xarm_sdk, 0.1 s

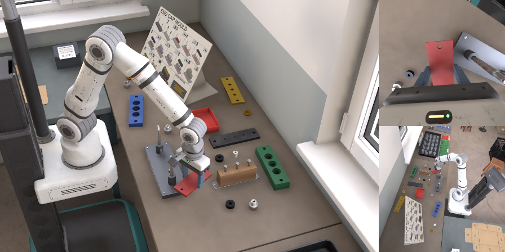R 403 -305 825, 0 1 -100, -52 86 1, 57. Base. Camera 69 -1370 2015, 22 73 -65, 96 -29 0
arm.set_servo_cartesian([402.7, -305.2, 824.5, 179.7, 0.1, -148.8])
arm.set_gripper_position(443)
base.move(0.0, 0.0, 0.0)

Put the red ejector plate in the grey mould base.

arm.set_servo_cartesian([413.9, -279.3, 832.3, 179.7, 0.1, -139.3])
arm.set_gripper_position(367)
base.move(0.1, 0.0, 0.0)
